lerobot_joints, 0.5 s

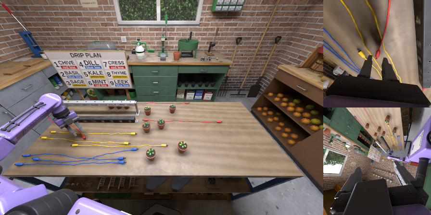R joints 146 83 101 88 96 132 -97, 311 -367 561, 37 78 -51, -89 14 -44, 94. L joints 119 95 58 78 -40 -118 -88, 372 609 64, -9 -24 -97, 93 -37 0, 29. Torso joints 704. Base. Head 15 42. Camera 131 22 607, 72 19 -67, 26 -97 0
{"right_j1.pos": 145.9, "right_j2.pos": 82.5, "right_j3.pos": 101.2, "right_j4.pos": 87.9, "right_j5.pos": 96.5, "right_j6.pos": 131.8, "right_j7.pos": -97.2, "right_grip.pos": 100, "left_j1.pos": 119.1, "left_j2.pos": 94.6, "left_j3.pos": 57.9, "left_j4.pos": 77.6, "left_j5.pos": -40.1, "left_j6.pos": -117.7, "left_j7.pos": -88.5, "left_grip.pos": 31, "t1.pos": 704.1, "forward.pos": 0.0, "left.pos": 0.0, "turn_left.pos": 0.0, "pan.pos": 15.1, "tilt.pos": 42.1}

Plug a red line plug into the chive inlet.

{"right_j1.pos": 145.9, "right_j2.pos": 82.5, "right_j3.pos": 101.2, "right_j4.pos": 87.9, "right_j5.pos": 96.5, "right_j6.pos": 131.8, "right_j7.pos": -97.2, "right_grip.pos": 100, "left_j1.pos": 118.0, "left_j2.pos": 94.3, "left_j3.pos": 56.0, "left_j4.pos": 78.2, "left_j5.pos": -41.4, "left_j6.pos": -114.0, "left_j7.pos": -90.8, "left_grip.pos": 22, "t1.pos": 704.1, "forward.pos": 0.2, "left.pos": 0.0, "turn_left.pos": 0.0, "pan.pos": 15.1, "tilt.pos": 42.1}
